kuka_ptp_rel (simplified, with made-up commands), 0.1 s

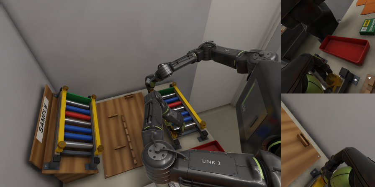R joints 66 52 -77 104 36 -86 89, 536 -294 94, 1 0 -100, 82 -58 1, 0, tips 28 54 116, 22 59 125, 6 61 125, -10 43 56, -22 42 51. L joints 82 8 -98 83 119 -88 -105, 345 -25 93, 0 0 -100, 100 7 0, 21, tips 7 -31 122, 23 -72 126, 6 -62 125, -10 -43 56, -22 -42 51. Torso joints 462. Base. Camera 329 420 782, 26 -67 -70, -95 -31 -6

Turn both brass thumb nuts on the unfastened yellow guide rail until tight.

R: PTP_REL {A1 0.06, A2 0.00, A3 0.04, A4 -0.01, A5 0.06, A6 -0.04, A7 -0.06}
R: SET_thumb({thumb_x -0.7, thumb_y -4.5, thumb_z 2.3})
R: SET_index({index_x 0.5, index_y 2.5, index_z 1.1})
R: SET_middle({middle_x 0.1, middle_y 2.1, middle_z 1.1})
L: GRIP(20.9)
